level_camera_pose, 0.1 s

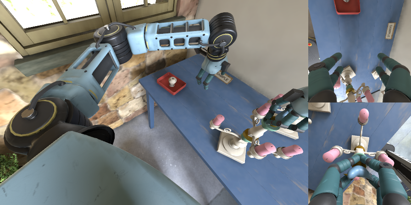R 387 340 175, 0 100 0, -37 0 -93, 0, tips 20 -6 128, 19 7 129, -19 10 129, -19 -10 130. L 247 355 392, 30 93 22, 76 -37 54, 80, tips 18 48 131, 19 -48 131, -19 -49 131, -19 48 131. Base. Camera 1421, 0 81 59, 100 0 0
R597585294500600500463500407000t500500500i500500500m500500500r500500500 L562589348530593522576463554080t500500500i500500500m500500500r500500500 B500500500

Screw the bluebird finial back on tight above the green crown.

R597585294500600500413500451000t499507497i500486493m500483492r500517492 L562589348530593522576463554081
